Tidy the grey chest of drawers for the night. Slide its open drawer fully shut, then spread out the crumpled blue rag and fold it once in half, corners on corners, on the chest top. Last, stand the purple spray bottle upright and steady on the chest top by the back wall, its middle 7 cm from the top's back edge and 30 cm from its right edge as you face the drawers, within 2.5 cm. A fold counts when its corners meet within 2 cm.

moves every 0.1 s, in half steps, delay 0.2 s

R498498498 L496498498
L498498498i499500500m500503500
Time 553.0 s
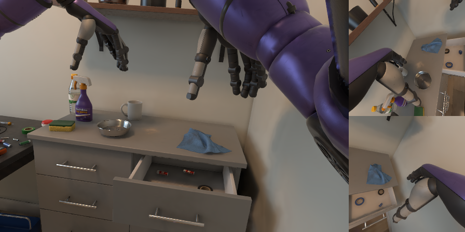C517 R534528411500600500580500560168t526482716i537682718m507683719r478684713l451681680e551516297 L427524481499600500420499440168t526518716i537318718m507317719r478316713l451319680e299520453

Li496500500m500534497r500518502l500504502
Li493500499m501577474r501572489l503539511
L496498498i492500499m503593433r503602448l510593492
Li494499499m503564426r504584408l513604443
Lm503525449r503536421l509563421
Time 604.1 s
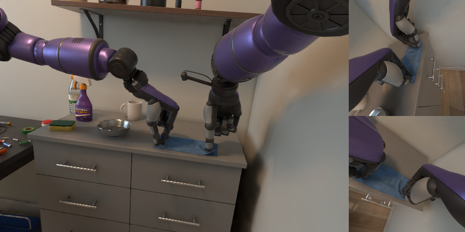C517 R542591455493598480530521593000t527573715i529596717m512579610r482575598l461573589e540474320 L493592463500600500414500449000t526431719i529409720m511421610r482425598l461427589e339507463

Rt499470502i498521502r500499507 Lt500536500i497463499m500501514r500501507
Rt500485500i499514501m499501507r500500504l501500503 Li499484498m500500508r500500504l500500503
Ri499509501m500501503r500500504l501500503 Lt500505500i500495500r500500504l501500503
Rt500499500i499508500r500500504l501500503 Lm500500502r500500504l501500503
Ri499506500r500500504l500500503 Lr500500504l501500503
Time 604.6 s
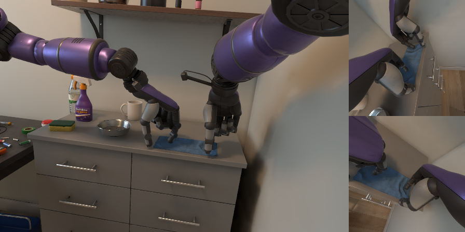C517 R542591456493598480530521593033t526539717i527621719m511576628r482571611l462570599e540474320 L492592463500600500414500449047t526469717i526369719m511424629r483429611l462431600e339507463

Ri499505500r500499503l501500503 Lr500501503
Ri499504501l501499502 Ll501501502
hold
Rl501499501
hold
hold
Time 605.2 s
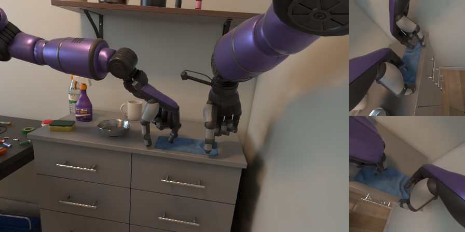C517 R542590456494598480530521593037t526539718i526626719m511577630r483570616l463568604e541474320 L492592463500600500414500449047t526469718i526367720m511424630r483430616l463432604e339507463

hold
R498494496i499502500 L498494498
R498482498496500500500 L498478498
R500464500494500501500 L496458500e524488517
R500440504494502501500i500498500 L492436503
R505424509494502501500 L483420508498498500500
R512412517498502502500 L470412519498494498500
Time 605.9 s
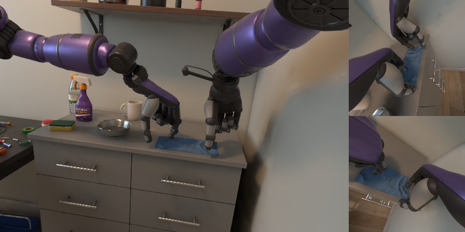C517 R543582456493597477531524592037t526539718i526627720m511576630r483570616l463568604e541470321 L492582464501600500414501449047t526469718i526367720m511424630r483430616l463432604e338503466

R519406526500502500500i500498500e469450543 L452414533498490496500
R525408531504502498500 L437424541497488494500
R527414531506504497500 L428436550497486492500
R523428525506504497500 L421446556497484492500e435428521
R516444520 L421448558497484492500
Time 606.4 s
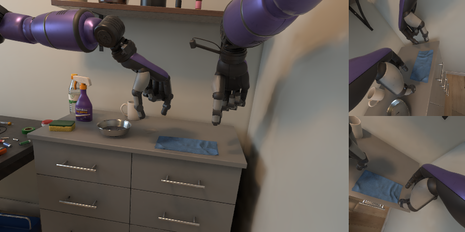C517 R550559465493598479533522592036t526539718i526626720m511576629r483570616l463568604e542458326 L478560474510600499421508440047t526469718i526367720m511424630r483430616l463432604e321488471

R511460513504502498500 L419448559499484492500
R504476504 L419452557499484492500
R500488498504500498500 L424456552499484494500
L428458548498484496500
L433466545500486496500
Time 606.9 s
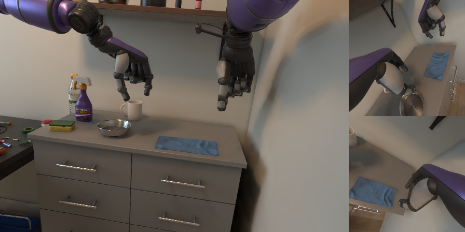C517 R552551468493598481534520592036t526539718i526626720m511576629r483570616l463568604e542453328 L460548487520598499430514430047t526469718i526367720m511424630r483430616l463432604e299456475

L435472541500486498500
L435474539502486498500
Re465506522 L435474537502486498500e502424504
L432474537502486496500e495442493
L431474539501484494500e491452489
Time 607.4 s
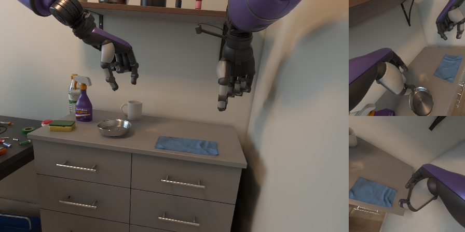C517 R553552468493598482534520592036t526539718i526626720m511576629r483570616l463568604e542454327 L445540497526597502439517422047t526469718i526367720m511424630r483430616l463432604e296415478

L421480540501482494500e495452487
L409484542503478494500e492452485
L401488543503476494500e494460485
L395494541503476494500
L393502538503476494500
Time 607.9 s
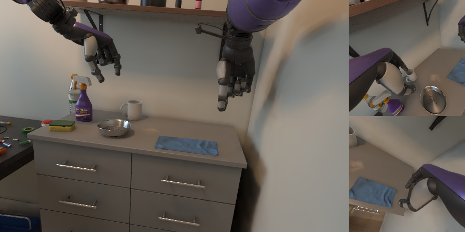C517 R553552468493598481534520592036t526539718i526626720m511576629r483570616l463568604e542454328 L424534508534593508457524413047t526469718i526367720m511424630r483430616l463432604e292392471

L393508538502474496500
L402510533502476496500
L414508529502478498500
L433506521502484500500
L452506515502488500500
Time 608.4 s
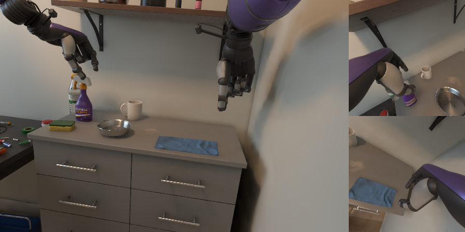C517 R553552468493598482534520592036t526539718i526626720m511576629r483570616l463568604e542454327 L398535518540590518479528406047t526469718i526367720m511424630r483430616l463432604e287384464

L471504509
hold
hold
hold
hold
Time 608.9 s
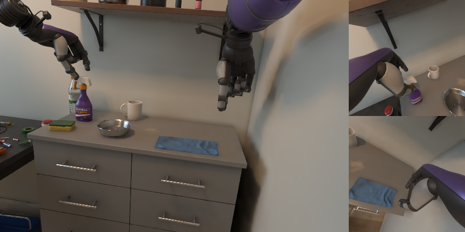C517 R553552468493598482534519592036t526539718i526626720m511576629r483570616l463568604e543454327 L392536520539590521483529406047t526469718i526367720m511424630r483430616l463432604e286383463

hold
L494500499
L494500499
hold
hold
L495512506t500493500i500506500
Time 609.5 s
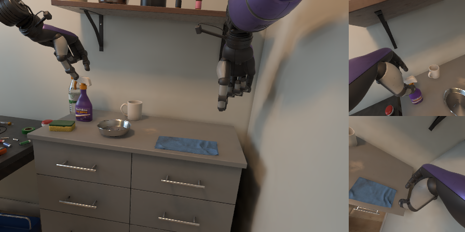C517 R552552468493598482534519592036t526539718i526626720m511576629r483570616l463568604e543454327 L392536521538590521483529406047t526469718i526367720m511424630r483430616l463432604e286383463

L494524513
L494538515500498500500t500494500i500506500
L496542514t500495500i500506500
L497536510t500495500i500506500
L498526502502500500500t500494500i499506500
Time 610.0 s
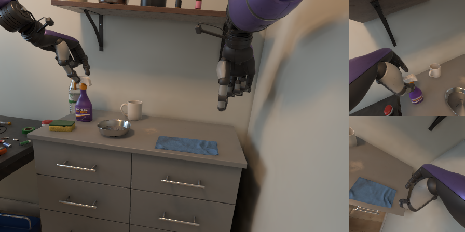C517 R552552468493598482534519592036t526539718i526626720m511576629r483570616l463568604e543454327 L392543524538590521484528405036t526462718i527374720m511424630r483430616l463432604e286390466

L496512500t500493500i499506500
Lt500493500i500506500
Lt500494500i500507500
Lt500495500i500507500
Lt500495500i500507500
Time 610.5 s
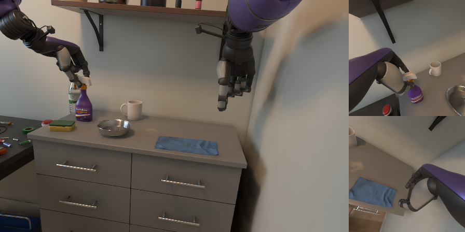C517 R552552468493598482534519592036t526539718i526626720m511576629r483570616l463568604e543454327 L392547525538590521484529406022t526451718i527384720m511424630r483430616l463432604e287394468

Lt500495500i500507500
Lt500495500i501507500m499500500
Lt500495500i501507500
Lt500495500i501503500
L496500498t500499500i500503499
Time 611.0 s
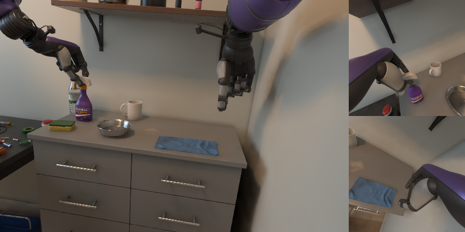C517 R552552468493598482534519592036t526539718i526626720m511576629r483570616l463568604e543454327 L392547525538590521484529406008t526444718i528394721m510424630r483430616l463432604e287394468

Lt501491497i501512496m500500498r500499498l500500498
Lt502483494i503520493m501501494r500500495l501500495
Lt502475492i504526491r500500495
Li504524492m500500494r500500495l501499496
Lm500500494r500499495l501499496
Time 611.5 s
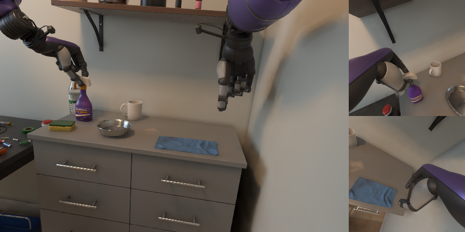C517 R552552468493598482534519592036t526539718i526626720m511576629r483570616l463568604e543454327 L392547525538590521484529406006t526442717i528397719m511424625r483430611l463432600e287394468

Lm500500494r500499495l501499496
L496496498m500500495r500499495l501499496
L496484498t503475492m500500495r500499495l500499496
L498466496m500500495r499499495l500499496
L503440494i503522492m500500495r499499495l500499496
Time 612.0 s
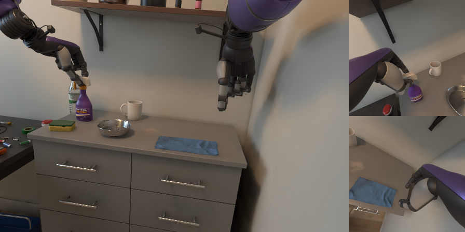C517 R552552468493598482534519592036t526539718i526626720m511576629r483570616l463568604e543454327 L392546525538590521484529406006t525443718i528398719m511424617r483429604l463429594e286393467

L509420493m500499496r499498497l500499497
L529416489
L556426488t505474492m500498497r500497498l500498499
L579456481502500500500
L594482472
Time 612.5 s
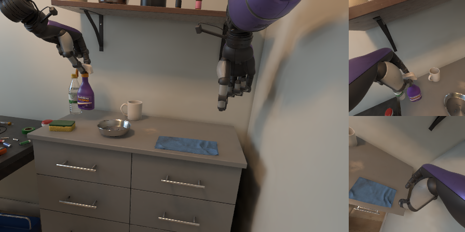C517 R552551468493598482534519592036t526539718i526626720m511576629r483570616l463568604e542454327 L399528523538590521484529405007t525443717i528398719m512422611r483427599l462428589e286381462

L597494464
L596494466
L596492466
L598494469
L591496476
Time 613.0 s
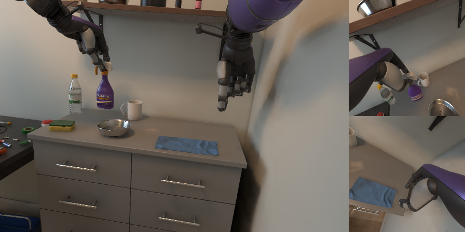C517 R552552468493598482534519592036t526539718i526626720m511576629r483570616l463568604e543454327 L426526515536591522485529405007t525443718i528398719m512421610r483426598l462426589e290403472

L583500481
L580502487501500494500
L580502491e555670514
L582504491e566666507
L583508495e578658503
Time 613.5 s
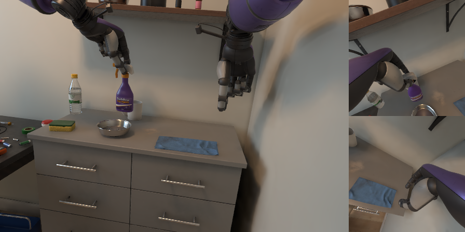C517 R552551468493598483534519592036t526539718i526626720m511576629r483570616l463568604e543454327 L451527511536591521485528405007t525443718i528398719m512421609r483426598l462426589e299441479

L591506498e592642502
L594510504505500494500e604628502
L599510513
L598510525
L593510536
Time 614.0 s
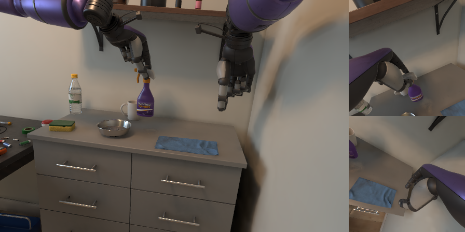C517 R552552468493598483534519592036t526539718i526626720m511576629r483570616l463568604e543454326 L476532512536591522486528405007t526443718i528398719m512421609r483426598l462426589e321473480

L585508548
L580506555
L578504561t506474492i503521493r499499499
L576506563
L568506556
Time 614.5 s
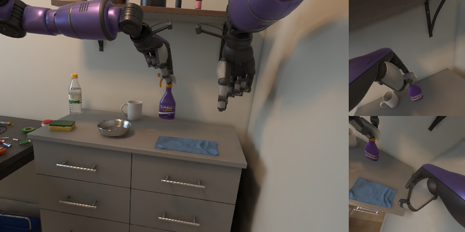C517 R552552468493598483534519592036t526539718i526626720m511576629r483570616l463568604e543454326 L503537528536591520485527405007t526443718i528398719m512421609r482425598l461426589e344487479

L555506548503498494500
L532512538501498494500e559512496
L513522528496500496500
L500526520496500496500
L496518514498498496500
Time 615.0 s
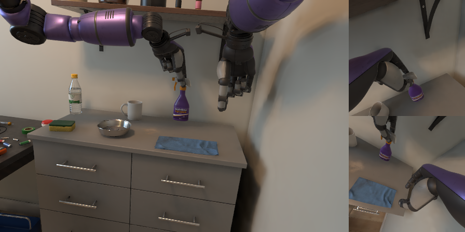C517 R553552468493598482534519592036t526539718i526626720m511576629r483570616l463568604e543454327 L515544538535592516485523404007t527443718i528398719m512421609r482425598l461426589e358490478

L495512506
L496508500
L496504498
R496494496
hold
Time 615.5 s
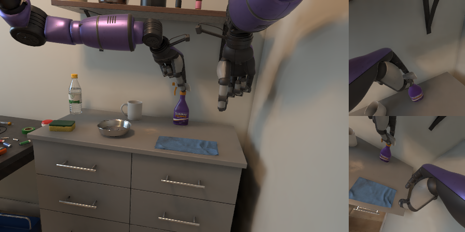C517 R552552468493598482534519592036t526539718i526626720m511576629r483570616l463568604e543454327 L515547540537592516486522404007t527443718i528398719m512421609r482425598l461426589e358492477

hold
L498494496
hold
hold
L496494500
L496498500t502481494i502515495
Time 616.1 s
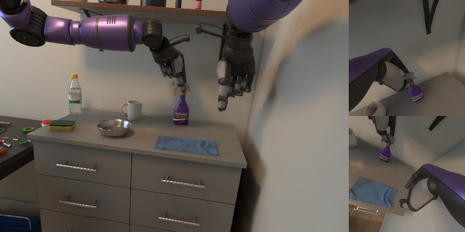C517 R553552468493598482534519592036t526539718i526626720m511576629r483570616l463568604e543454327 L515547540537592516486523404007t527443718i528398719m512421609r482425598l461426589e358492477

Lt501495499i501504499l500500501
Lt500501500i500499500l500500501
L498498498t500502500i500498500l501500500
L498498498t500503500i500497500r501500500l500500499
Lt500504500i500495500m499500501r501501501l500500501
Lt500512500i499486500m499501503r501501503l499500505
Lt499518500i499483500m499502512r500503511l500502506
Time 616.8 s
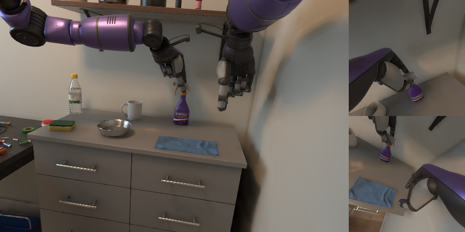C517 R553552468493598482534519592036t526539718i526626720m511576629r483570616l463568604e543454327 L515547539537592516486523404014t527448718i528394720m511421610r483425598l460426589e358492477

Lt499516500i499481500m500502508r500504508l502504510
Li499487500m500501513r500505507l502503506
Lm500500510r500502505
Ll501500503
Lm500500504r499500503
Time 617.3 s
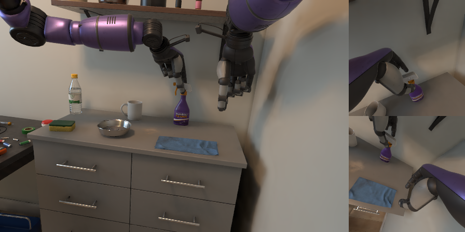C517 R553552468493598482534519592036t526539718i526626720m511576629r483570616l463568604e543454327 L515547540537592516486523404043t526466718i526370720m511424626r483431610l462430599e358492477

Lr499499503l501500503
Ll501501502
Lr500499502
Lr500499502l501501501
Ll500501501
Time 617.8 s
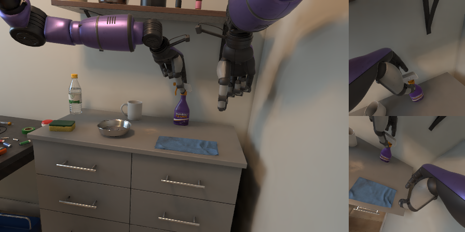C517 R553552468493598482534519592036t526539718i526626720m511576629r483570616l463568604e543454327 L515547539537592516486523404044t526467718i526369720m511424630r483430615l463431604e358492477

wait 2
L496496498
L494486495502500498500
L493472491506500499500
L492456483510502499500
L487446472512502499500
L475446453510504499500e496494504
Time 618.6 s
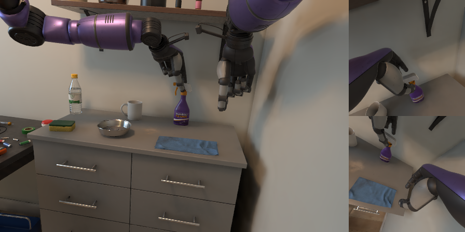C517 R553552468493598482534519592036t526539718i526626720m511576629r483570616l463568604e543454327 L514542538538590520486527405044t526467718i526369720m511424630r483430616l462432605e356492477

L463456435506506499500e479490504
L454472424502508500500e472492501
L451484420498510502500e470492501
L451490420496512504500e470492501
L454490424498512504500e472490501
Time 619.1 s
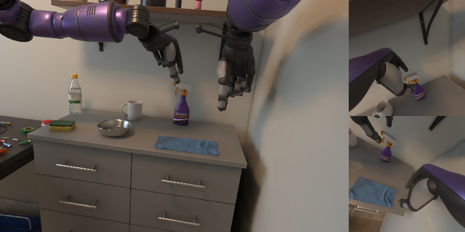C517 R552551468493598481534520592036t526539718i526626720m511576629r483570616l463568604e542454328 L505530521541588524481534408044t526467718i526369720m511424630r483430616l462432605e343488478

L461490435498510502500e482490502
L466494446496508504500
L474496463
L484498478
L493500489498502502500
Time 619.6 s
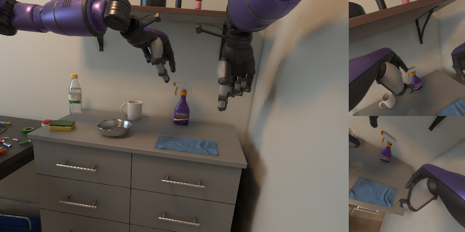C517 R552551468493598482534519592036t526539718i526626720m511576629r483570616l463568604e543454327 L495528504542588521475534409044t526467718i526369720m511424630r483430616l462432605e332484478

hold
hold
hold
hold
hold
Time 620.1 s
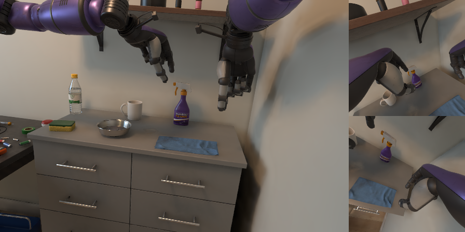C517 R553552468493598482534519592036t526539718i526626720m511576629r483570616l463568604e543454327 L494528503542589520473533409044t526467718i526369720m511424630r483430616l462432605e331484478

hold
L498496498
hold
hold
hold
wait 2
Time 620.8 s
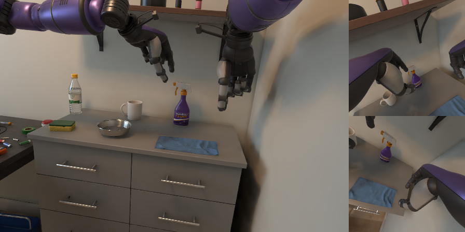C517 R553552468493598482534519592036t526539718i526626720m511576629r483570616l463568604e543454327 L495528503542589520473533409044t526467718i526369720m511424630r483430616l462432605e331483478

hold
hold
hold
hold
hold
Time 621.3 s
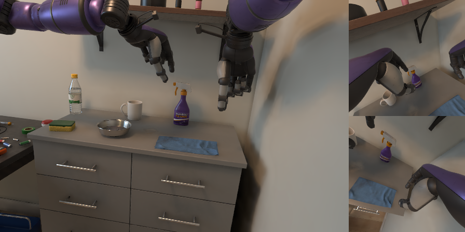C517 R553552468493598482534519592036t526539718i526626720m511576629r483570616l463568604e543454327 L495528503542589520473533409044t526467718i526369720m511424630r483430616l462432605e331483478

done
